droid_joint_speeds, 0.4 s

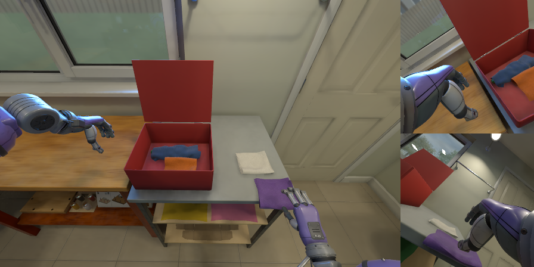R joints 34 68 -104 108 -79 -84 141, 321 -297 916, 81 1 -58, 58 0 81, 49, tips 15 15 124, 21 79 125, 4 79 125, -13 79 122. L joints 76 76 -76 105 65 -51 38, 472 340 1055, 0 -8 -100, -100 1 0, 60, tips 15 -10 124, 21 -85 126, 4 -84 125, -13 -85 121. Torso joints 540. Base. Head 0 42. Camera 87 0 1442, 74 0 -67, 0 -100 0

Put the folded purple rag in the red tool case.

[-0.24, -0.39, 0.01, -0.67, -0.26, -0.45, 0.28, 0.48, 0.000, -0.004, 0.000, 0.000, 0.000, 0.000, 0.000, 0.000, 0.000, 0.000, 0.000, 0.000, 0.00, 0.00, 0.00, 0.00, 0.00, 0.00, 0.00, 0.38, 0.000, 0.000, 0.000, 0.000, 0.000, 0.000, 0.000, 0.000, 0.000, 0.000, 0.000, 0.000, 0.000, 0.000, 0.000, 0.000, 0.00, 0.00]
